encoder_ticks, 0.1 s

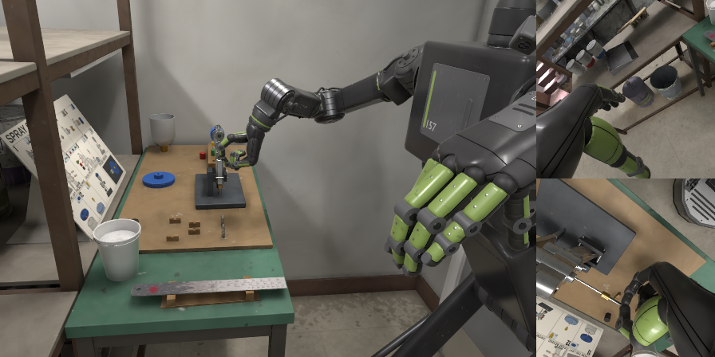R joints 38 54 -40 120 -138 89 52, 507 -297 172, 92 -10 -38, -38 2 -92, 0, tips 18 39 107, 20 52 108, 6 45 62, -10 42 56, -22 41 51. L joints 53 111 -31 130 98 -67 30, 334 386 351, 0 0 -100, -100 0 0, 96, tips 15 12 123, 21 -106 124, 4 -106 125, -13 -107 122, -28 -104 102. Torso joints 453. Base. Camera 559 648 534, -17 -90 -40, -98 17 4
2479,2668,1596,3418,481,3061,2634,0,18,39,107,20,52,108,6,45,62,-10,42,56,-22,41,51,2655,3312,1700,3527,3163,1282,2388,96,15,12,123,21,-106,124,4,-106,125,-13,-107,122,-28,-104,102,453,0,0,2048

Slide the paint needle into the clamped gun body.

2476,2676,1600,3416,486,3054,2629,0,19,46,102,21,44,103,6,44,63,-11,43,56,-21,42,52,2655,3312,1700,3527,3163,1282,2388,96,15,12,123,21,-106,124,4,-106,125,-13,-107,122,-28,-104,102,453,0,0,2048
